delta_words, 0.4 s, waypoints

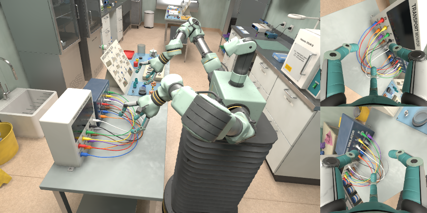R -60 523 1027, -66 75 5, 75 66 -6, 79, tips 0 -48 147, 41 24 146, -41 24 146. L -85 524 623, -66 75 2, -75 -66 1, 80, tips 0 48 146, 41 -24 146, -41 -24 146. Base. Camera 1614, 4 58 81, 100 -7 0

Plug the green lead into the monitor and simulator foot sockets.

done
